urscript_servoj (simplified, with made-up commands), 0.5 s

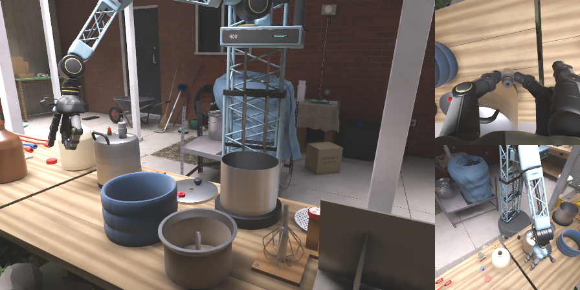R joints 58 78 22 72 -20 27 77, 680 -534 195, 24 5 -97, -38 -92 -14, 22, tips 0 -24 175, 30 99 175, 0 21 178, -30 105 172. Torso joints 822. Camera 1492 297 507, -91 -29 -29, -31 95 1
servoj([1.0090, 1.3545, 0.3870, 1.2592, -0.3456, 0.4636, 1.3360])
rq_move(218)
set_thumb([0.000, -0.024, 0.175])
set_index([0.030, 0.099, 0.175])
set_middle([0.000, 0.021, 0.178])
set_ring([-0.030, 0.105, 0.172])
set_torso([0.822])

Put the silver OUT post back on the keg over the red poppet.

servoj([1.0334, 1.1119, 0.3469, 1.5735, -0.3359, 0.4140, 1.4404])
rq_move(243)
set_thumb([0.000, -0.007, 0.169])
set_index([0.030, 0.098, 0.175])
set_middle([0.000, -0.004, 0.167])
set_ring([-0.030, 0.109, 0.170])
